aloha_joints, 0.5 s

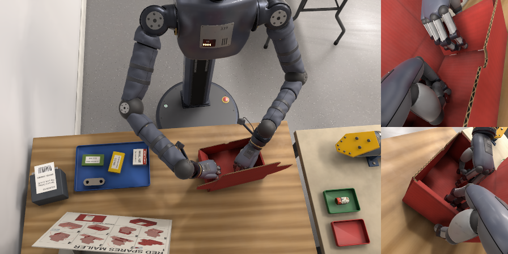R joints 52 25 -58 70 87 -77 -69, 538 -82 36, -1 -2 -100, -20 98 -2, 37, tips 15 29 124, 22 82 125, 4 80 126, -12 78 121, -28 70 109. L joints 23 28 -42 99 39 -48 -4, 530 57 15, 17 -17 -97, -70 68 -24, 0, tips 21 -44 81, 17 -48 125, 6 -43 75, -10 -40 66, -22 -39 60. Torso joints 699. Base. Camera 923 -246 1383, -40 9 -91, 14 99 4
[0.400, 0.483, -0.727, 1.735, 0.681, -0.832, -0.064, 0.00, 0.021, -0.044, 0.081, 0.017, -0.048, 0.125, 0.006, -0.043, 0.075, -0.010, -0.040, 0.066, -0.022, -0.039, 0.060, 0.908, 0.430, -1.006, 1.230, 1.524, -1.345, -1.209, 0.39, 0.015, 0.029, 0.124, 0.022, 0.082, 0.125, 0.004, 0.080, 0.126, -0.012, 0.078, 0.121, -0.028, 0.070, 0.109, 0.699, 0.000, 0.000, 0.000]

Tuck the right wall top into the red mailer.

[0.402, 0.465, -0.743, 1.681, 0.676, -0.821, -0.080, 0.00, 0.021, -0.044, 0.080, 0.014, -0.069, 0.128, 0.006, -0.043, 0.075, -0.010, -0.040, 0.066, -0.022, -0.039, 0.059, 0.844, 0.425, -0.869, 1.090, 1.734, -1.378, -1.437, 0.34, 0.015, 0.033, 0.124, 0.020, 0.081, 0.125, 0.004, 0.079, 0.126, -0.012, 0.078, 0.122, -0.028, 0.070, 0.109, 0.698, 0.000, 0.000, 0.000]
